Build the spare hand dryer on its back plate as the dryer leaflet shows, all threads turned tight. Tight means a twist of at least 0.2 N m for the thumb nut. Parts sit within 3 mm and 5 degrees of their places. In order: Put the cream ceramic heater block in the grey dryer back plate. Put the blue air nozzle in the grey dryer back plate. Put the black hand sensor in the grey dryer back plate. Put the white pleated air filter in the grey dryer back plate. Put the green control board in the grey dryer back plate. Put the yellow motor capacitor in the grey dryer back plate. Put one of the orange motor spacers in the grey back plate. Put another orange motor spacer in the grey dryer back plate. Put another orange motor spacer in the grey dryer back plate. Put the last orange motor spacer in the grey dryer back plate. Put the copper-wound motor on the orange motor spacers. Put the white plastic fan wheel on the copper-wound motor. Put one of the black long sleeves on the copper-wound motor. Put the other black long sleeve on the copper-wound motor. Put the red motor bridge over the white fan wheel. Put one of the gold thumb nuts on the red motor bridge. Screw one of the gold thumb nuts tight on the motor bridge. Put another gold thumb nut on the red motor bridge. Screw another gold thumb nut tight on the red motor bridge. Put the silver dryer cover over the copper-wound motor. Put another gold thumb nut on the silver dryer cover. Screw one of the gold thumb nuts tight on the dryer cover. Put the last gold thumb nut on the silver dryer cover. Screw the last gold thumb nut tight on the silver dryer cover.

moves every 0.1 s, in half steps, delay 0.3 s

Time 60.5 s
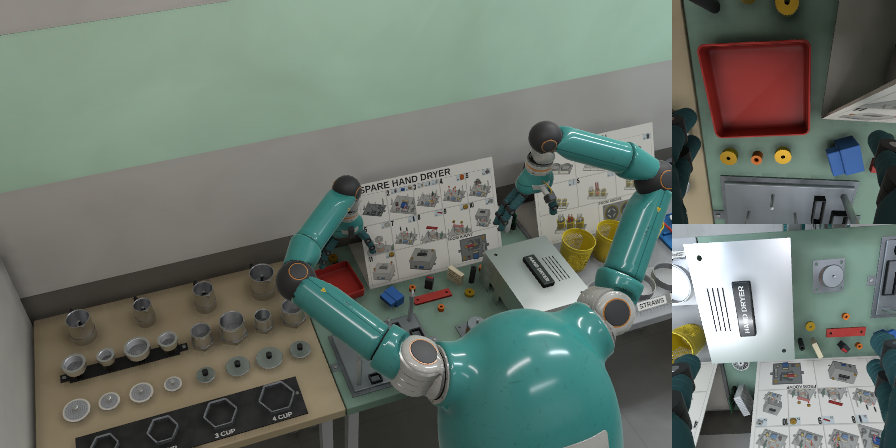C542 R613784568500600499405499469126t500425646i512574647m488574647e682754565 L505836588500600500595500531126t500575645i512426647m488426647e474788521

hold
L500494500
L500484500
L499470498
L497456497
L491446488
L481440476
L471438462
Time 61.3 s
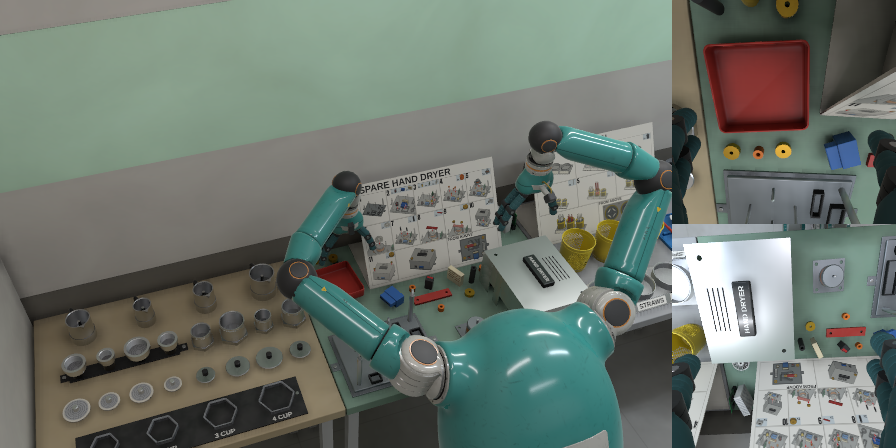C542 R613784568500600499405499469126t500425646i512574647m488574647e682754565 L504831588500600500595500531126t500575645i512426647m488426647e475787521

L462444452
L458454445
L456468443
L459482447
L462494450
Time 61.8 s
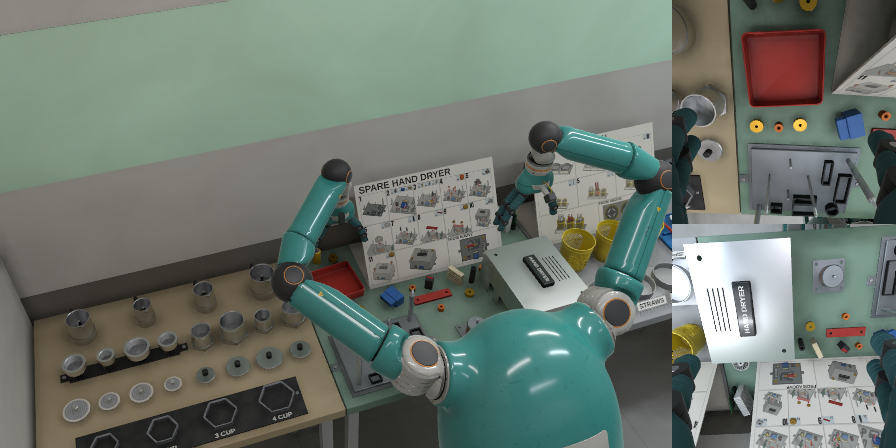C542 R613784568499600499405499469126t500425646i512574647m488574647e682754565 L497815578500600501595500531126t500575645i512426647m488426647e473782514

L471500460
L478500473
L488500485
hold
hold
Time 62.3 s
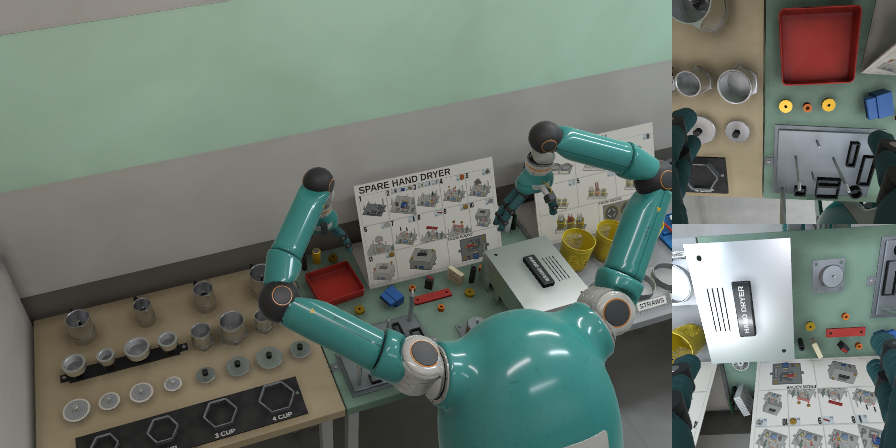C542 R613784568499600499405499469126t500425646i512574647m488574647e682754565 L488812566500600501595500531126t500575645i512426647m488426647e467781500

hold
B495498502
B483495506
B469491510
B462488512
B466489511
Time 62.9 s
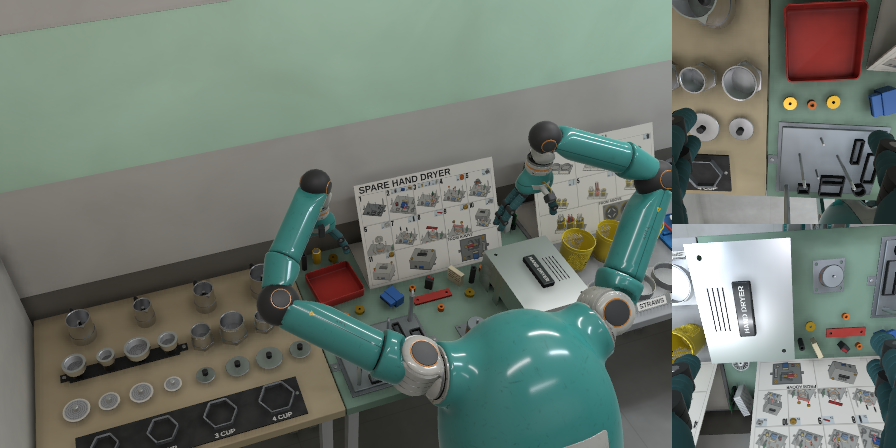C542 R613784568500600499405499469126t500425646i512574647m488574647e682754564 L486812564500600500595500531126t500575645i512426647m488426647e467782497

B479494507
B494498505
B501500512
B500500526
B496499540
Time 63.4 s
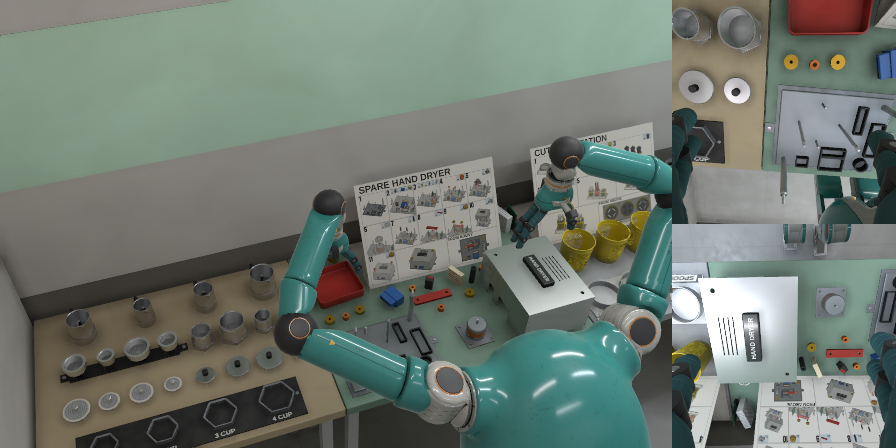C542 R621783553499600500406499465126t500425646i512574647m488574647e689754553 L494811544500600501594500534126t500575645i512426647m488426647e476782478

B494498551
B492497560
B492497568
B492497572
B492497573
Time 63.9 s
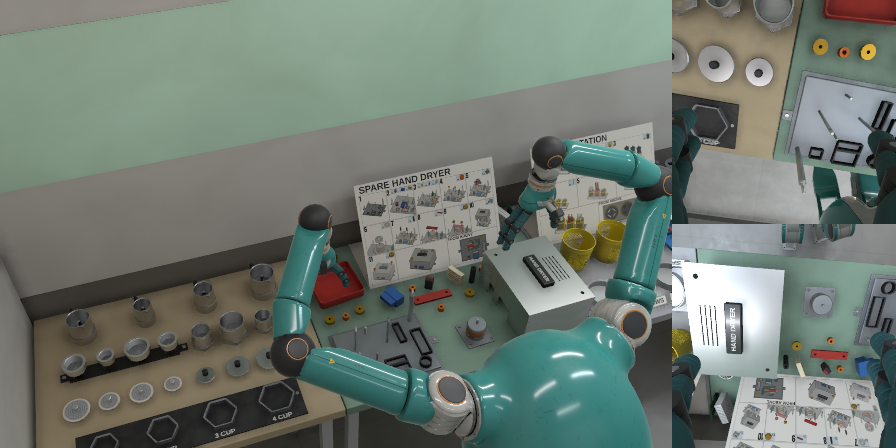C542 R610784553500600499411499455126t500425646i512574647m488574647e679754561 L485812530500600500589500545126t500575645i512426647m488426647e475782462

B492497572
B492497568
B493497562
B494497553
B496498542
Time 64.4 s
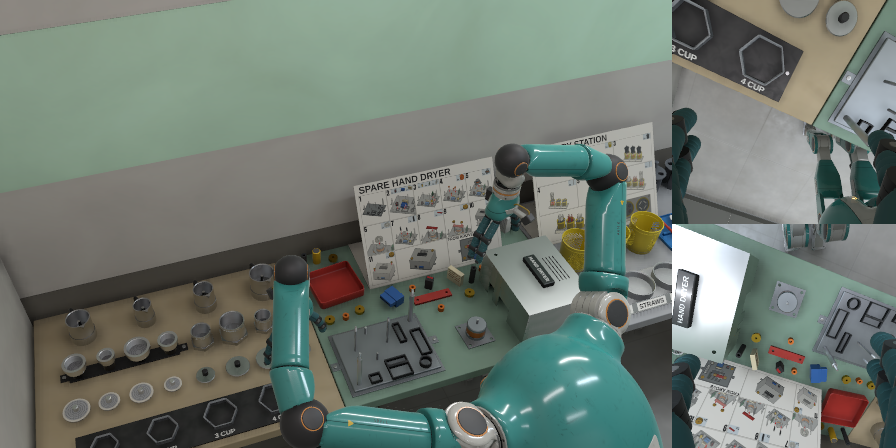C542 R588784546500600499426499433126t500425646i512574647m488574647e653754572 L475812490500600501574500567126t500575645i512426647m488426647e484782422

B497499529
B498500515
hold
hold
hold
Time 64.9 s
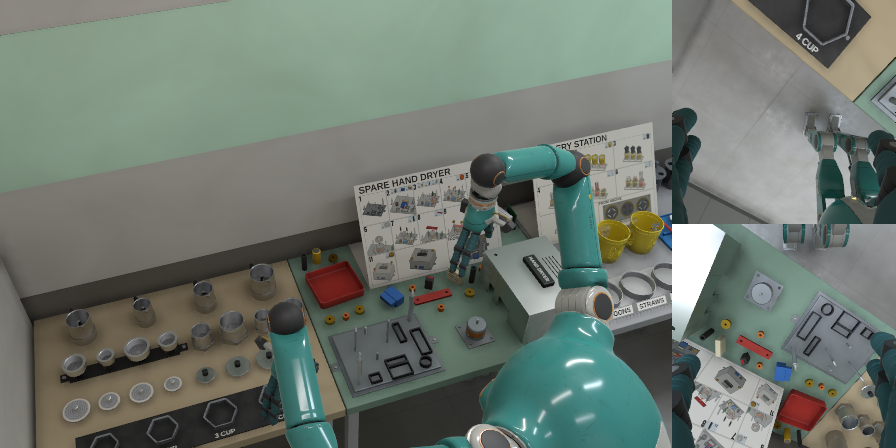C542 R575784538500600499440499420126t500425646i512574647m488574647e634754575 L474812462500600501560500580126t500575645i512426647m488426647e495782396

hold
hold
R501512510t500504500i500496500m500496500e501514510
R502526524500502500500t500512500i500488500m500488500e502528522
R503536534500504500500
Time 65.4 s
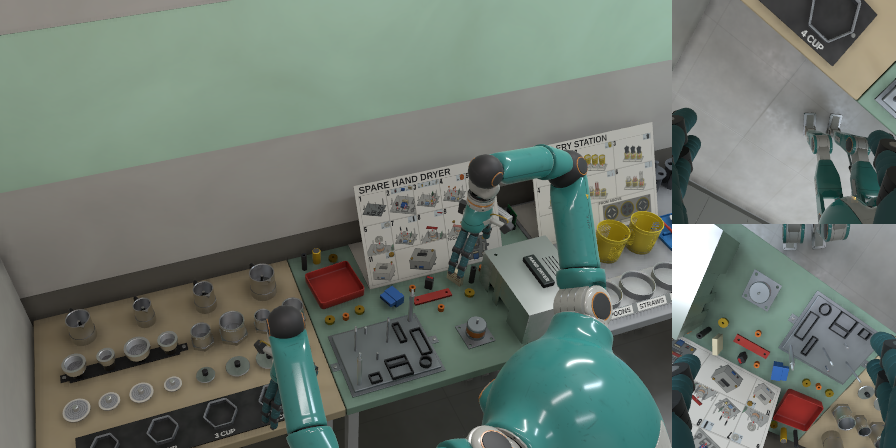C542 R575784538500600499440499420126t500425646i512574647m488574647e633754575 L474812461500600500560500580126t500575645i512426647m488426647e496782396

R502538537500504500500t500510499i500490499m500490499
R503544541500504500500t500507500i500489500m500489500
R503548543500504500500t500506500i500489500m500489500
R504550545500504500500t500506500i500488500m500488500
R504550547500506500500t500506500i500489500m500489500
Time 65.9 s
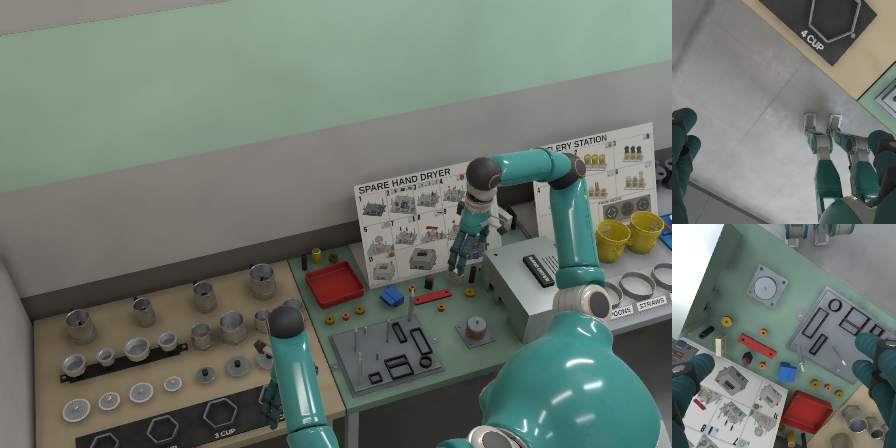C542 R575791544500600499439499421106t500438646i512561647m488561647e635760580 L474812461500600500560500580126t500575645i512426647m488426647e496782395

R504550547t500507500i500488500m500488500
R504550547502504499500t500508500i500488500m500488500
R502550545502506499500t500509500i500488500m500488500
R504550545500506500500t500509500i500488500m500488500
R504550547501504502500t500509500i500488500m500488500e528518505
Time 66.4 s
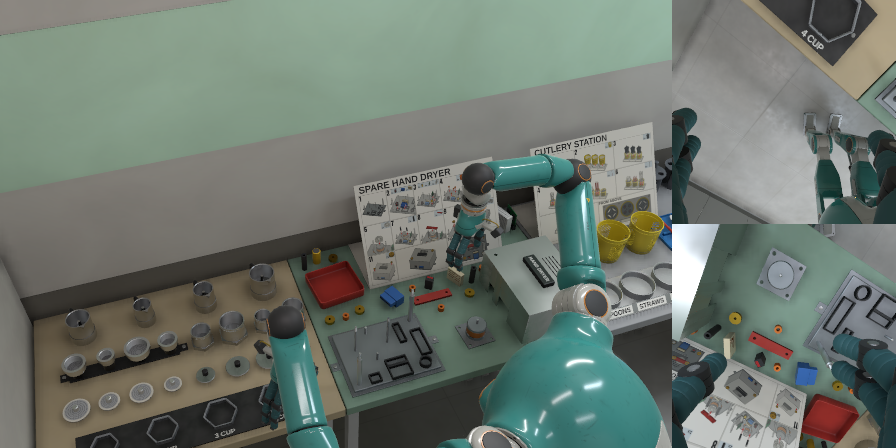C542 R577805557500600499436499424079t500447646i512544647m488544647e642768585 L474812461500600500560500580126t500575645i512426647m488426647e496782395

R504550547501504502500t500509500i500488500m500488500
R504548545500504500500t500512500i500494500m500494500
R502550545500504500500t500512500i500495500m500495500
R502550545500506500500t500513500
R504550545502506499500t500504499i500495499m500495499
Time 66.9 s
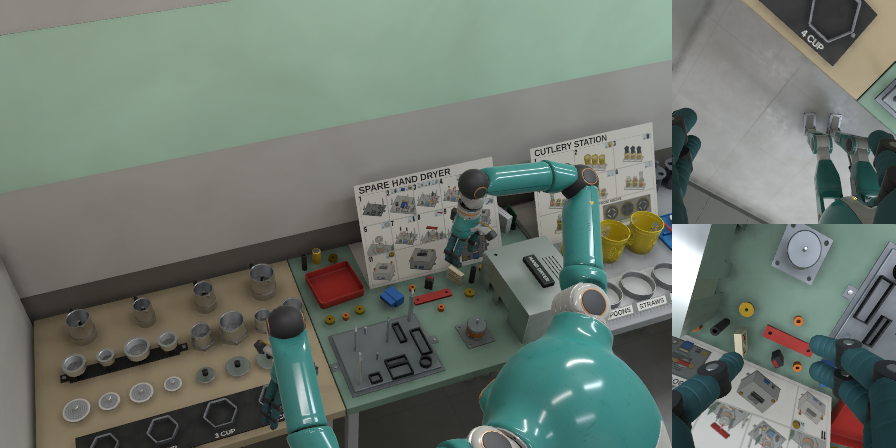C542 R578819570500600499432499427047t500461646i512526647m488526647e649775587 L474812461500600500560500580126t500575645i512426647m488426647e496782395

R504550547502504501500t500512496i500489497m500489497
R504550545501504502500t500504499i500498499m500498499
R504552545500504500500t500510497i500495498m500495498
R503552543500504500500t500498502i500506502m500506502
R502550537500504500500
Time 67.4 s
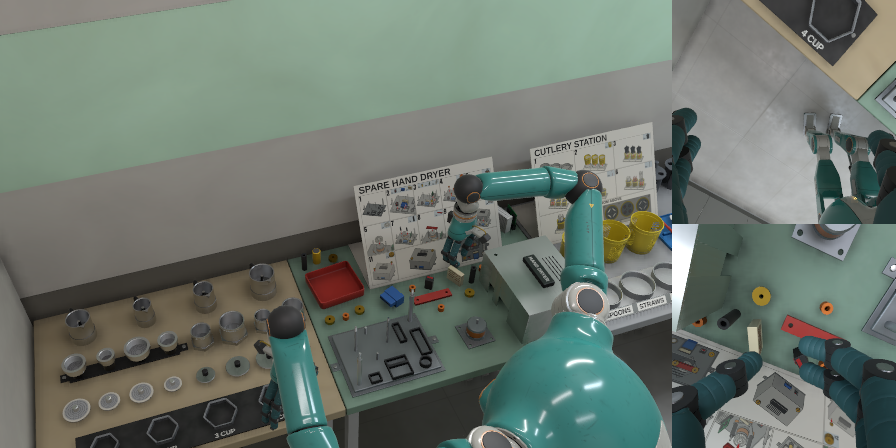C542 R579833582500600500429500430024t500476645i512517646m488517646e653780589 L474812461500600500560500580126t500575645i512426647m488426647e496782395

R502546532502504499500
R501540527502504501500
R501534520501504502500i500501500m500501500
R501520510
hold
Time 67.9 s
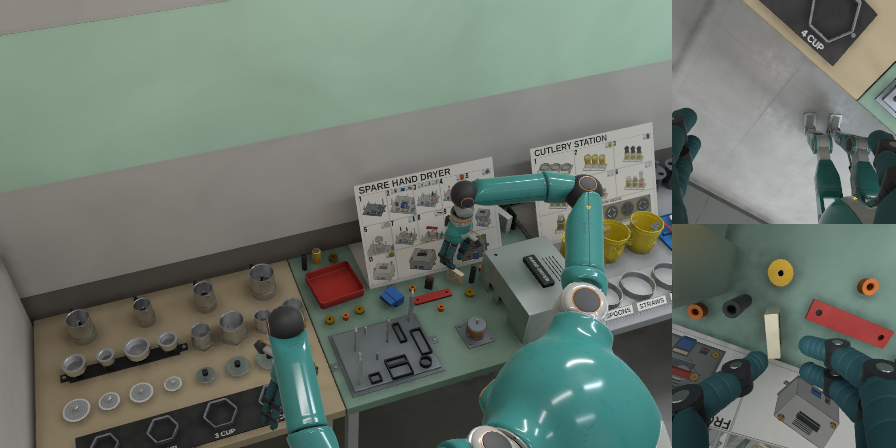C542 R580847593501600500426500432024t500479645i512520647m488520647e654785590 L474812461500600500560500580126t500575645i512426647m488426647e496782395

R500500500
hold
R502502499t500501500i500499500m500499500
R503512497500498500500t500504499i500496499m500496499
R507522496t500501500i500499500m500499500
R505526497t500501500i500499500m500499500
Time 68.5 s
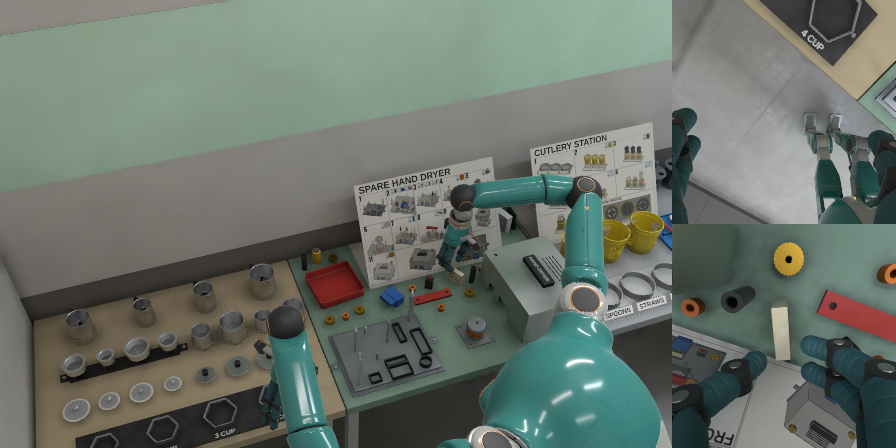C542 R580852596500600500425500434025t500478646i512521647m488521647e654786591 L474812461500600500560500580126t500575645i512426647m488426647e496782395

R503524497
R500520500e496496499
R498516501
R498508501
hold
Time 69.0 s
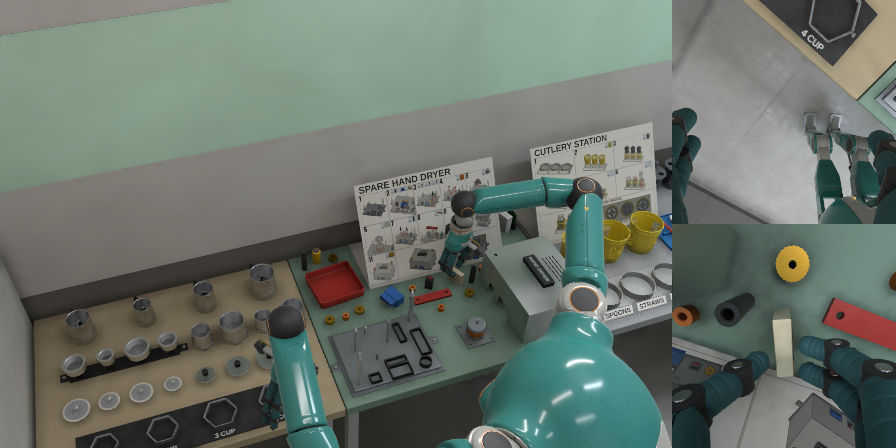C542 R582857595500600500426500433022t500480645i512519647m488519647e655787591 L474812461500600500560500580126t500575645i512426647m488426647e496782395

hold
hold
Rt500505500i500495500m500495500
hold
Rt500505500i500495500m500495500
Rt500505500i500495500m500495500
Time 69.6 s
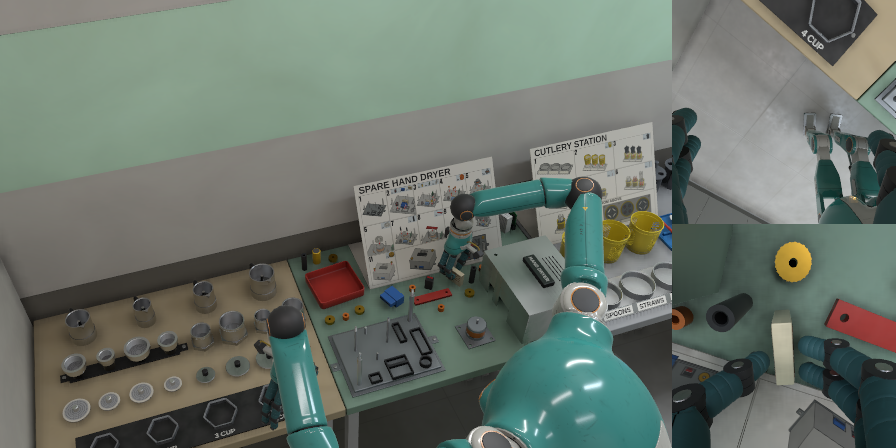C542 R581859595500600500426500433021t500480645i512519647m488519647e654786591 L474812461500600500560500580126t500575645i512426647m488426647e496782396

Rt500500501i500495500m500495500
Rt500502499i500498499m500497499
Rt500508496i500495497m500495497
Rt500514494i500492496m500492496
Ri500491496m500491496
hold
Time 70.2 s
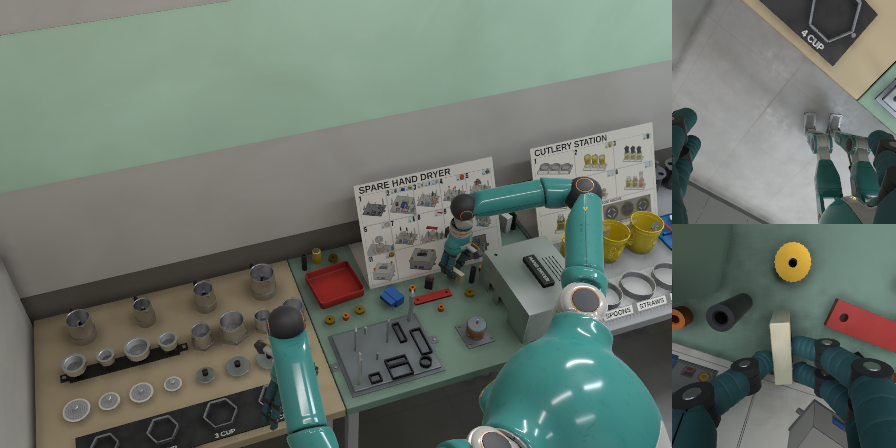C542 R581859595500600500426500433011t500484646i512513647m488513647e654786591 L474812461500600500560500580126t500575645i512426647m488426647e496782396

Rt500512495
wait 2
R496478485500490500500
R490458463500480500500
R481460437500472500500
R473470414500466500500
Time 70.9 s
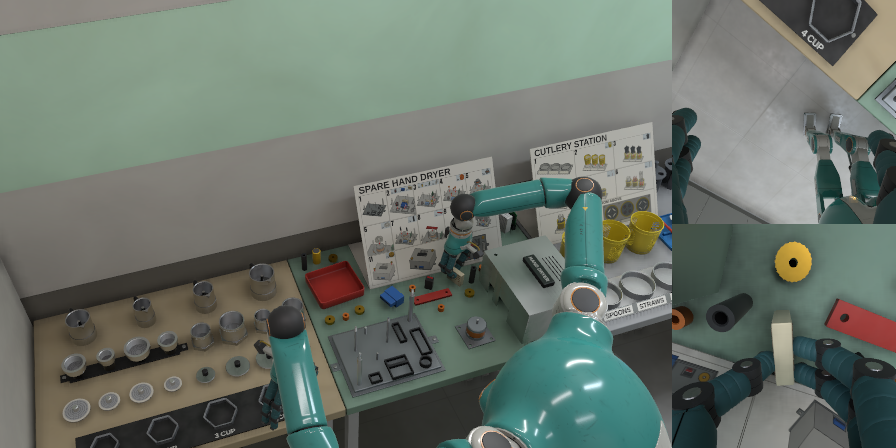C542 R581859595500600500426500433009t500487645i512513646m488513646e654786591 L474812461500600500560500580126t500575645i512426647m488426647e496782396

R470480404499464498500
R469486401499464498500
R463490402500464500500e434480499
R458490404500464500500
R453490409500464500500
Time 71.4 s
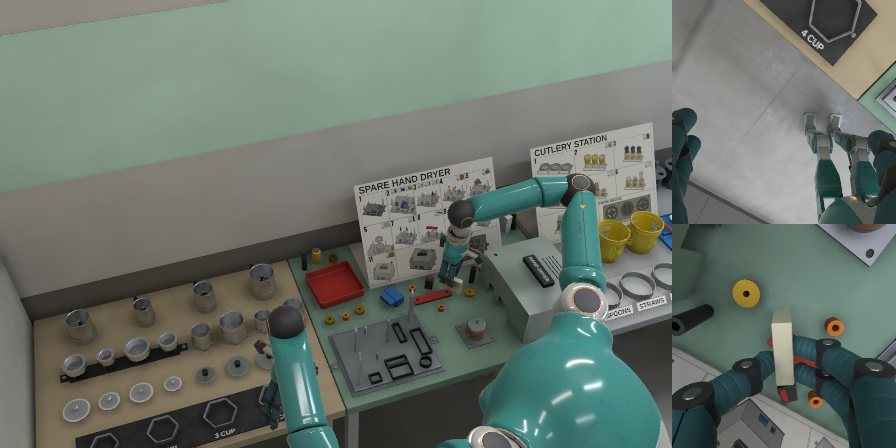C542 R576850577500600500447500415009t500487645i512513646m488513646e648783591 L474812461500600500560500580126t500575645i512426647m488426647e496782396

R448492413498464501500
R440494415498464501500e403486478
R433494421498464501500e398484467
R428494424500462500500
R425494427500464500500
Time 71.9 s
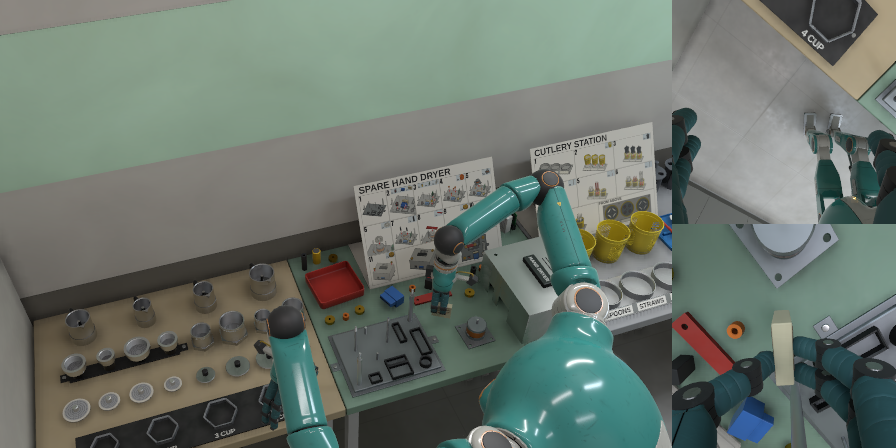C542 R563848551500600500479500402009t500487645i512513646m488513646e626779589 L474812461500600500560500580126t500575645i512426647m488426647e496782395

R423498429498464501500
R426502433498464501500
R437512444499470502500e432508456
R456518460501478502500
R478512479501486502500
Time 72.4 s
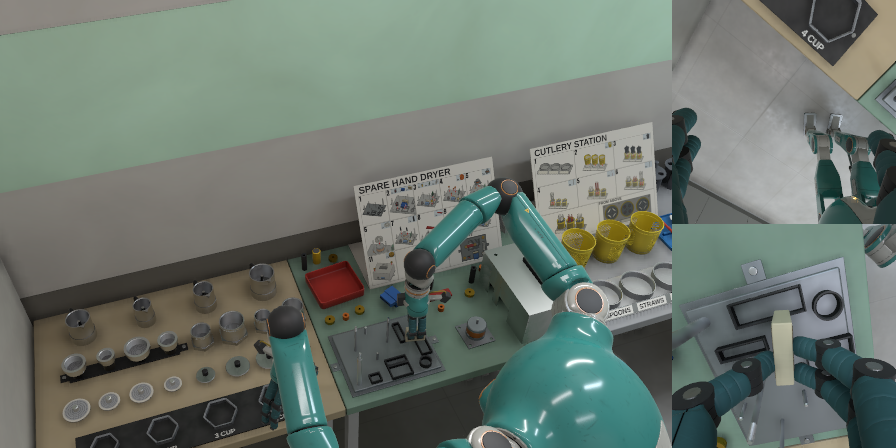C542 R543846530501600500514500401009t500487645i512513646m488513646e598778579 L474812461500600500560500580126t500575645i512426647m488426647e496782395

R493506496
hold
hold
R502500499
R500504500
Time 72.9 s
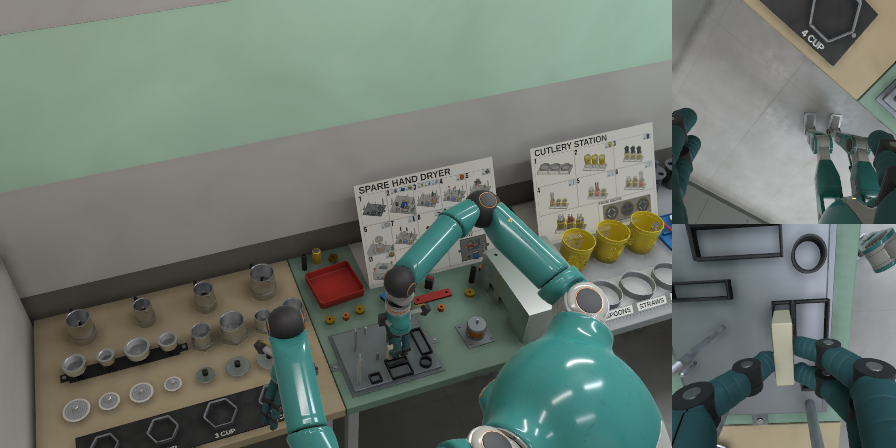C542 R533849521500600500532500405009t500487645i512513646m488513646e586780571 L474812461500600500560500580126t500575645i512426647m488426647e496781395

R500508500498502499500
R501512502
R501512502498500499500
R501510502
R500510500499500498500
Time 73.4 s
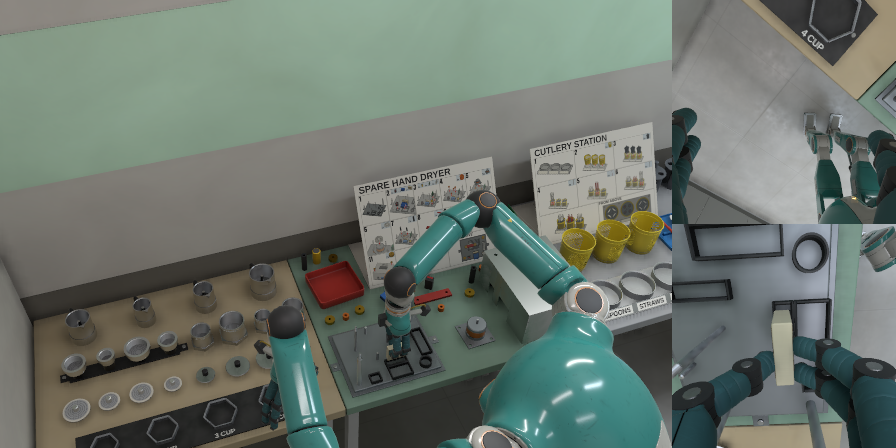C542 R533850521500600499531499405009t500487645i512513646m488513646e587781571 L474812461500600500560500580126t500575645i512426647m488426647e496781395

R500512500
R500512500
R500510500
R500510500
R500510500
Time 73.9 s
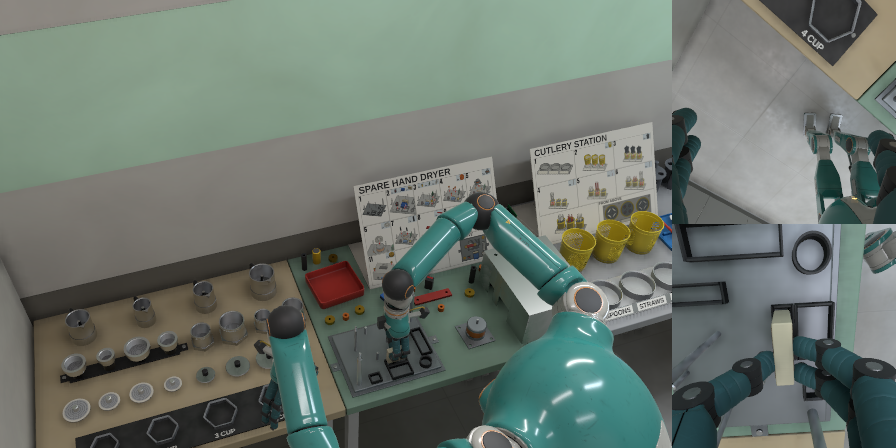C542 R533853521501600498531498405009t500487645i512513646m488513646e586783572 L474812461500600500560500580126t500575645i512426647m488426647e496781395

R500508500
hold
R500502500
hold
hold
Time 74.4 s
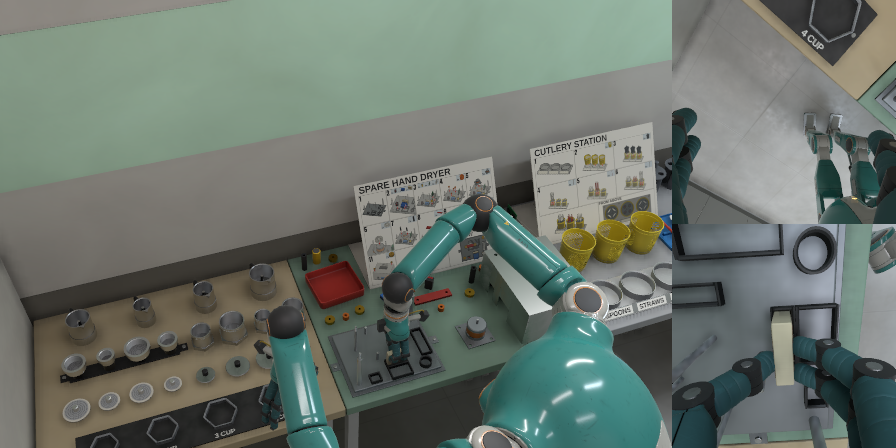C542 R533856521501600498531498405009t500487645i512513646m488513646e586784572 L474812461500600500560500580126t500575645i512426647m488426647e496781395

Rt500506497i500495498m500495498
Rt500501500i500499500m500499500
R500500500t500498500i500501500m500501500
Rt500497500i500503500m500503500
Rt500496500i500504500m500504500
Rt500492500i500508500m500508500
Rt500485500i500515500m500515500
Rt500479500i500521500m500521500
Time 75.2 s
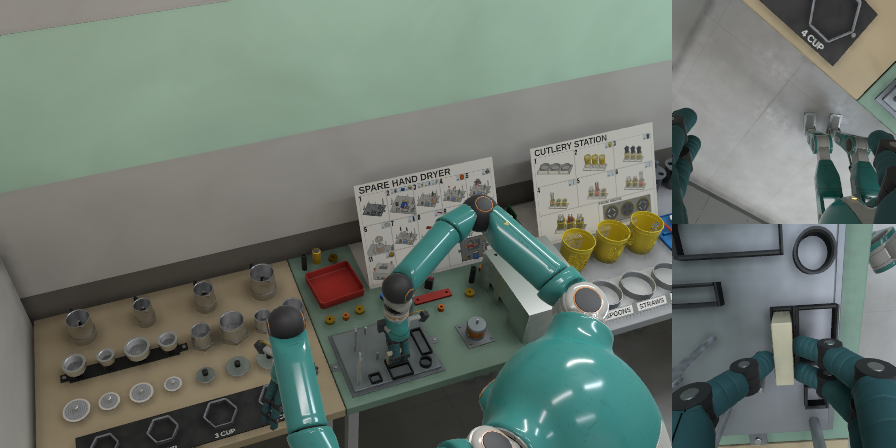C542 R533856521501600498531498405013t500484645i512515647m488515647e586784572 L474812461500600500560500580126t500575645i512426647m488426647e496781395

hold
hold
hold
Rt500498500
Rt500498500
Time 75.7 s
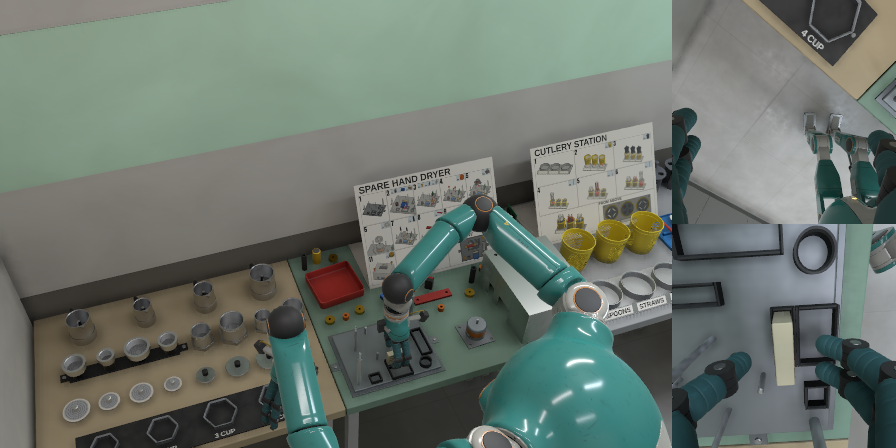C542 R533856521501600498531498405049t500466646i512532647m488532647e586785572 L474812461500600500560500580126t500575645i512426647m488426647e496781395

Rt500498500
R501484502t500498500
R501460502
R490444515500498500500
R472440536500492500500e510476497
R455454558500488500500t500501500e506490500
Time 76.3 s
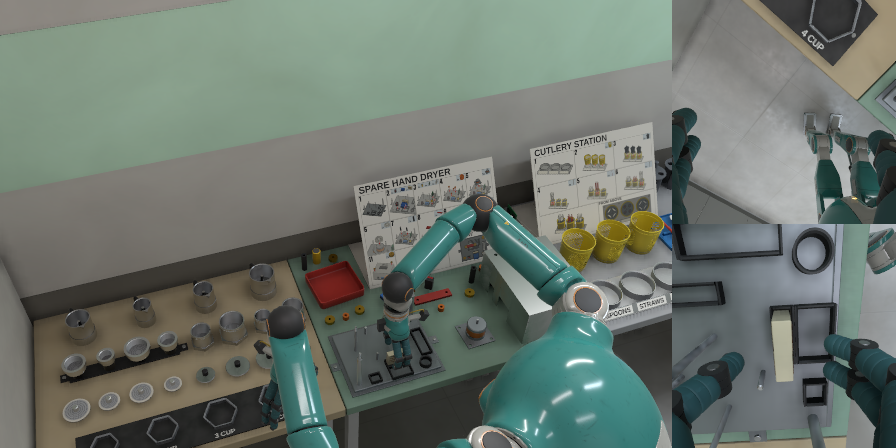C542 R533854521502600499531498405061t500460646i512538647m488538647e586784572 L474812461500600500560500580126t500575645i512426647m488426647e496781395

R444476571500486500500e498506501
R443494580501484502500e494514502
R449500586501484502500e494514502
R470508591501486502500
R496516594501486502500
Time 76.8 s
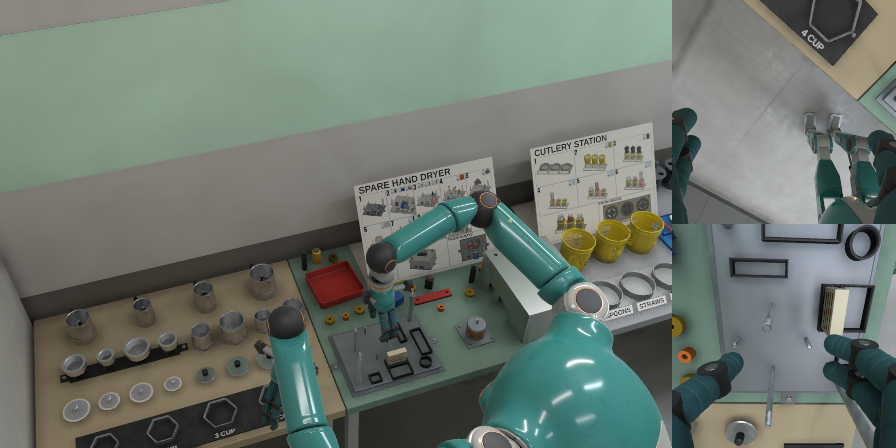C542 R522843535502600499540498408062t500460646i512538647m488538647e587781572 L474812461500600500560500580126t500575645i512426647m488426647e496782395

R523518593502486501500
R547522585502486501500
R563526574501486502500e569508550
R569528571501486502500e576506544
R559532559502486499500e565510534
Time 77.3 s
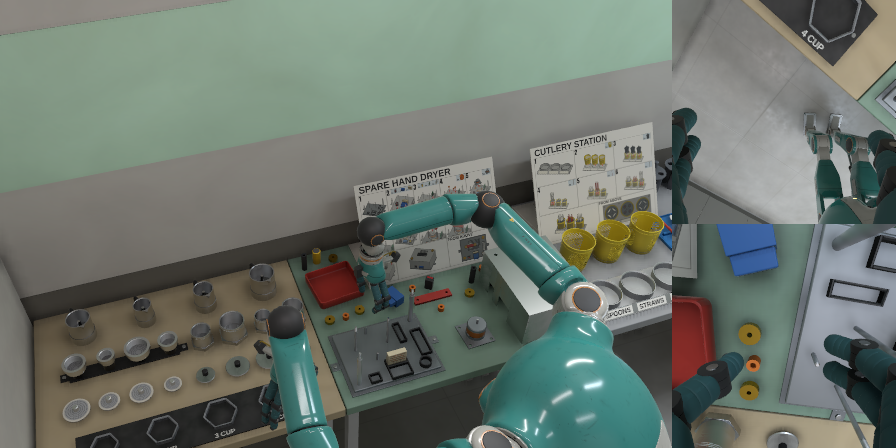C542 R521846560501600499553499415061t500460646i512538647m488538647e591786577 L474812461500600500560500580126t500575645i512426647m488426647e496781395

R545538544502488499500e546516525
R528526528500494500500
R511512510
hold
hold
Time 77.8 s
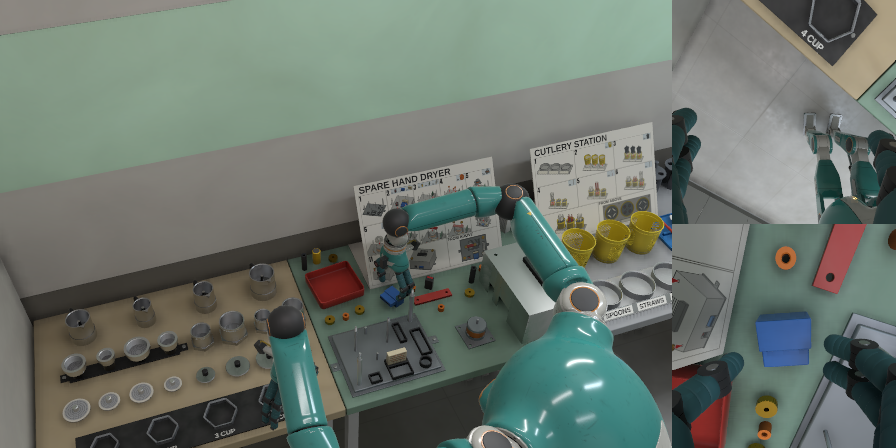C542 R536855576500600500563500422061t500460646i512538647m488538647e609789588 L474812461500600500560500580126t500575645i512426647m488426647e496781395

R500500500
R500510500500498500500t500502500i500498500m500498500
R502528499502498499500t500507499i500495499m500495499
R502536499t500503500i500498500m500498500
R500530500t500499500
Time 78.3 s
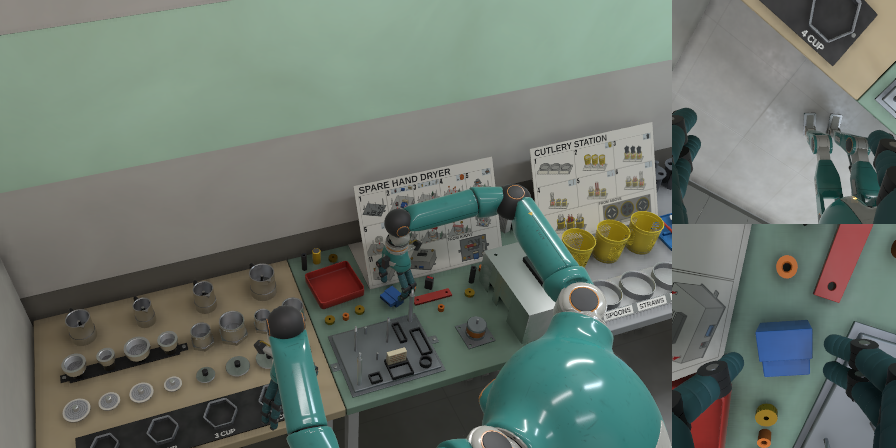C542 R537856577500600500563500422061t500460646i512538647m488538647e610790589 L474812461500600500560500580126t500575645i512426647m488426647e496781395

R498518501t500498500
R500510500i500501500m500501500
hold
hold
R500498500
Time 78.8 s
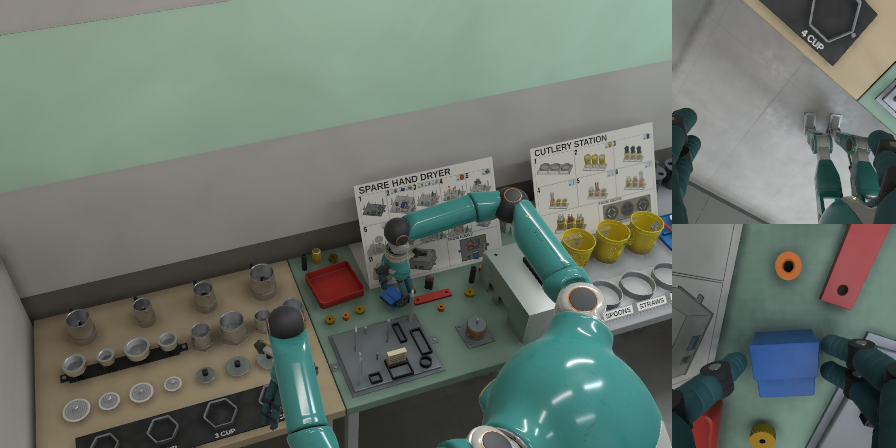C542 R537863577500600500563500423057t500462645i512536646m488536647e609793589 L474812461500600500560500580126t500575645i512426647m488426647e496781395

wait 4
Rt500505500i500495500m500495500
R500498500
Rt500505500i500495500m500495500
Rt500505500i500495500m500495500
Rt500501500i500495500m500495500
Rt500502500i500499500m500499500
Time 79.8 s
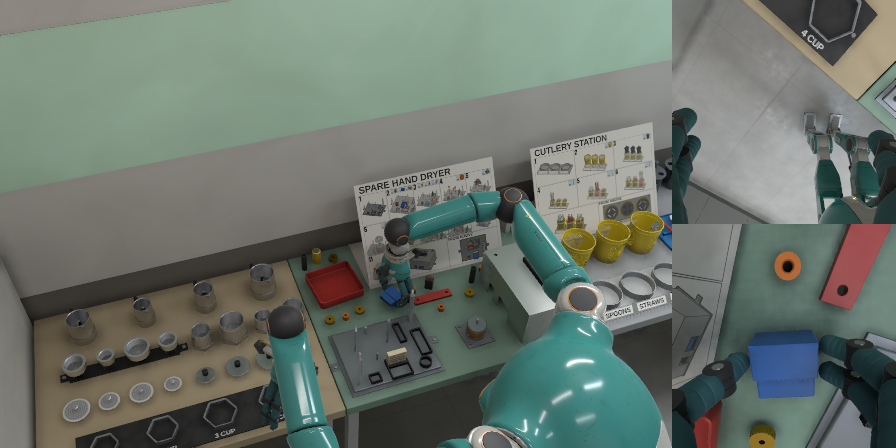C542 R537863577500600500563500423051t500466645i512534646m488534647e610793589 L474812461500600500560500580126t500575645i512426647m488426647e496781395

Rt500508498i500496499m500496499
Rt500513497i500492498m500492498
Rt500514497i500490498m500490498
Rt500514497i500489498m500489498
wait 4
R500502500
hold
hold
R500470500500490500500
R501436498500478500500e505470497
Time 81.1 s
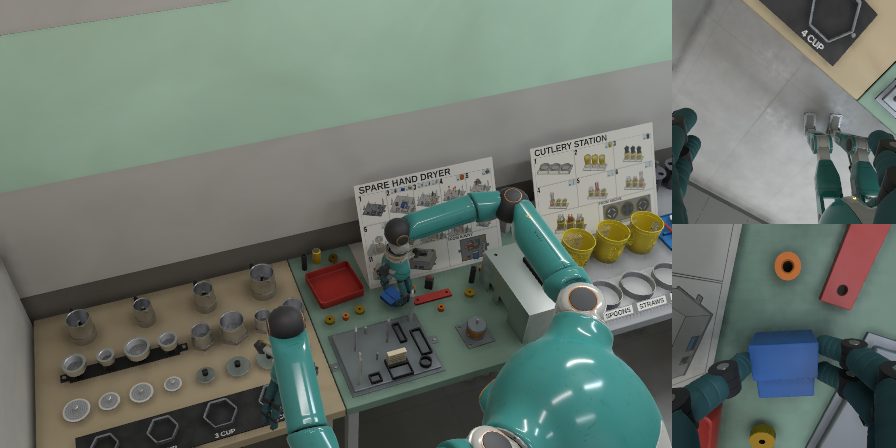C542 R537863577500600500563500423045t500469645i512531646m488531646e610793589 L474812461500600500560500580126t500575645i512426647m488426647e496781395

R501408489501470502500e504458491
R502400477500466500500e499458488
R502402460499462498500e494460485
R500408444500462500500e487458481
R500432423502462499500
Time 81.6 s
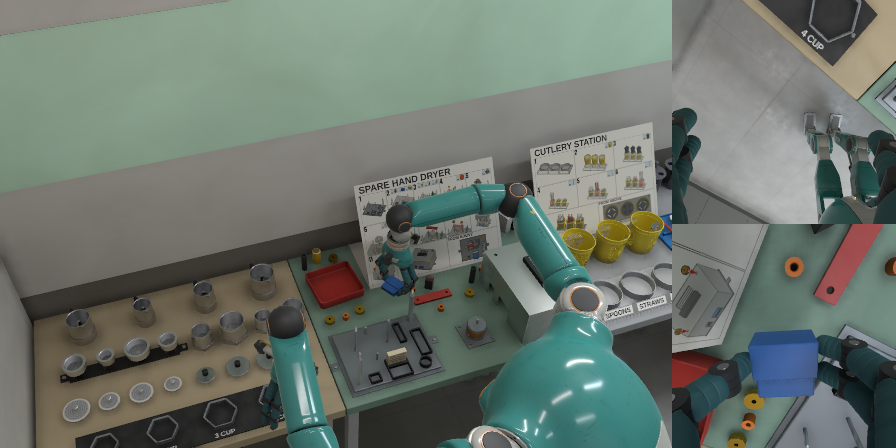C542 R537848575500600500576501435045t500469645i512531646m488531646e611788588 L474812461500600500560500580126t500575645i512426647m488426647e496782395

R500450409502462499500
R502472398499462498500
R501492394499462498500
R498508393500462500500e457490472
R498518393498462501500e455494471
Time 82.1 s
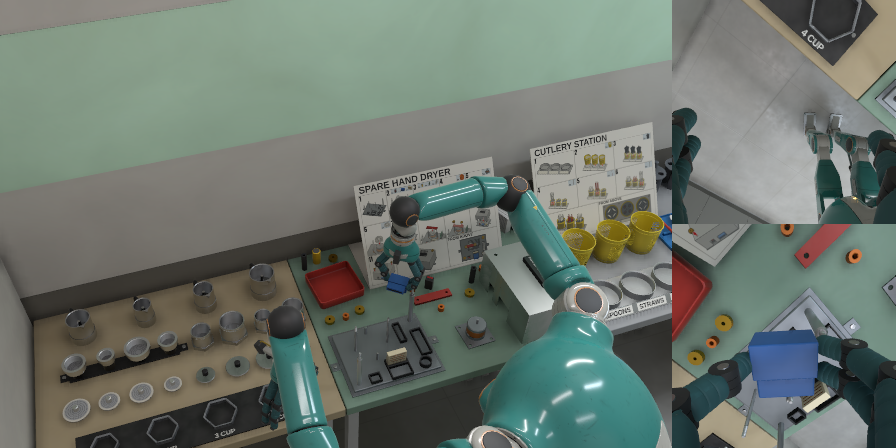C542 R537828555500600501594501466045t500469645i512531646m488531646e607778583 L474812461500600500560500580126t500575645i512426647m488426647e496781395

R500534399498464499500e453506473
R500546407498464501500e451514472
R500568421500462500500e452526476
R499580440500464500500
R499578465498470501500
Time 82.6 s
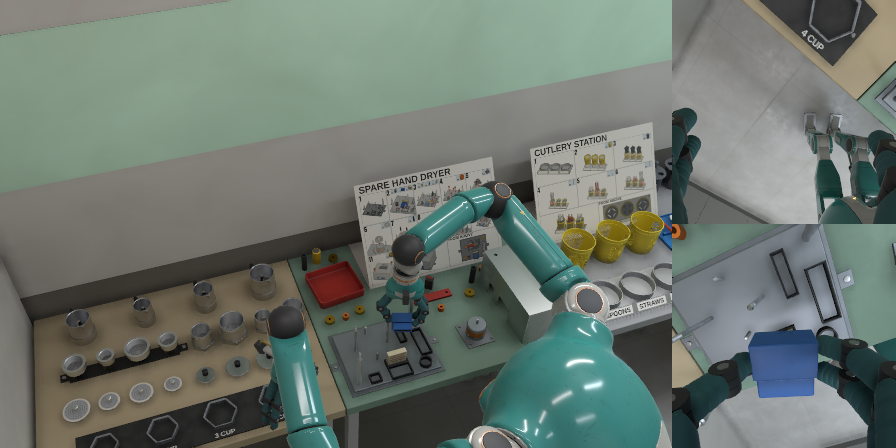C542 R537833526500600500600500502045t500469645i512531646m488531646e594777576 L474812461500600500560500580126t500575645i512426647m488426647e496781395

R500568485498476501500
R501540496500486500500
hold
R500500500
R500500500498500501500
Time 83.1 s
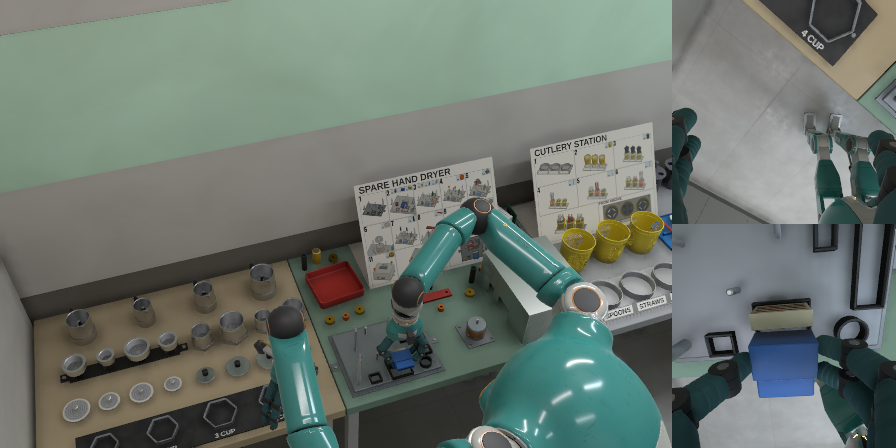C542 R537852515500600500595500530045t500469645i512531646m488531646e584787572 L474812461500600500560500580126t500575645i512426647m488426647e496782395

hold
hold
R500504500
R499508498
R499512498
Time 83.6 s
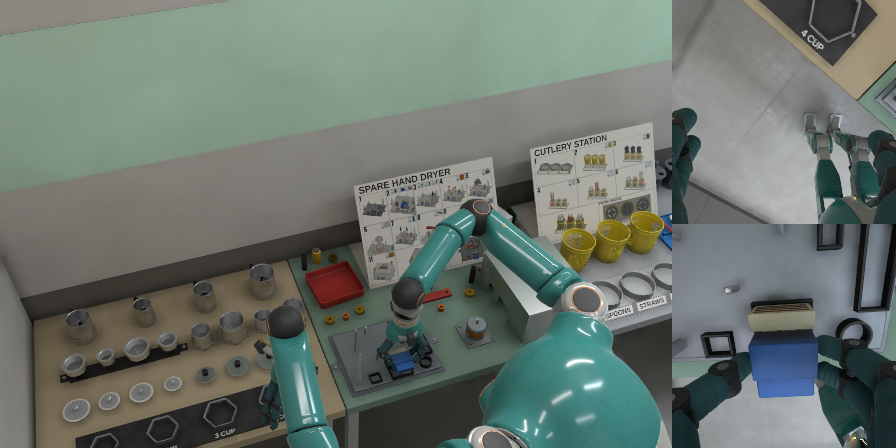C542 R537853515500600500595500531045t500469645i512531646m488531646e584788572 L474812461500600500560500580126t500575645i512426647m488426647e496782395

R499512498
R501510498
R501510498
R500512500
R500512500
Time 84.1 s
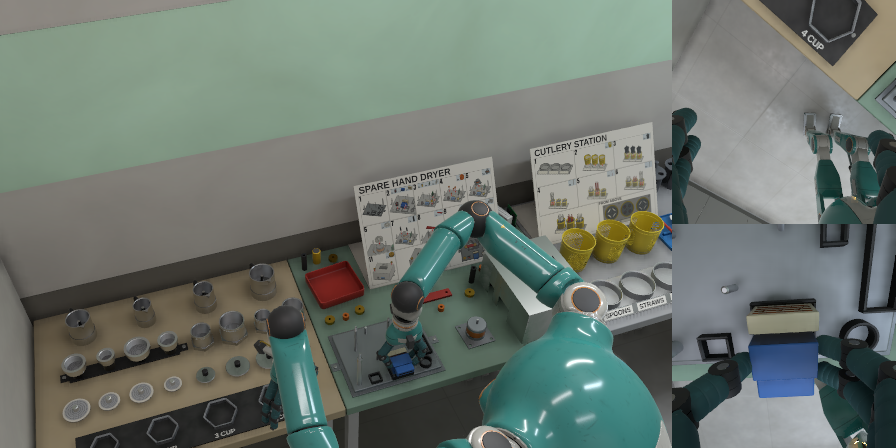C542 R537855514500600500595500531045t500469645i512531646m488531646e583789572 L474812461500600500560500580126t500575645i512426647m488426647e496782395

R500510500
R500512500e500500500
R500510500
hold
hold
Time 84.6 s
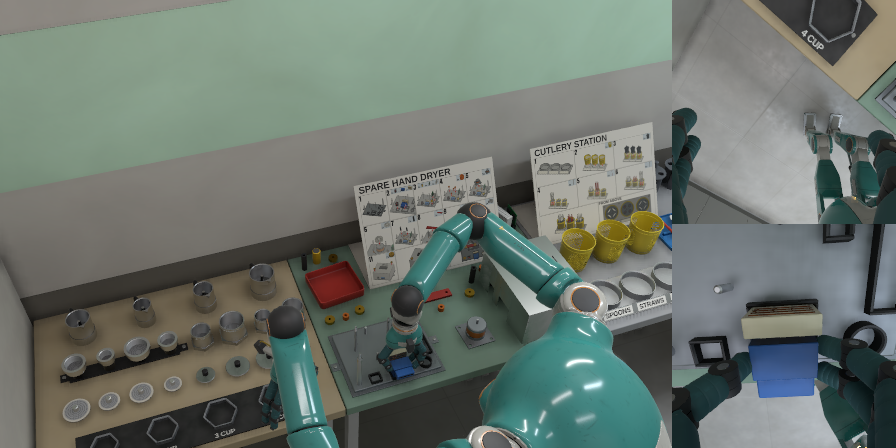C542 R537858514500600500595500531045t500469645i512531646m488531646e583791572 L474812461500600500560500580126t500575645i512426647m488426647e496782395

hold
Rt500509498i500493499m500493499
Rt500502500i500498500m500498500
Rt500499500i500501500m500501500
Rt500498500i500502500m500502500
Rt500497500i500503500m500503500
Rt500498500
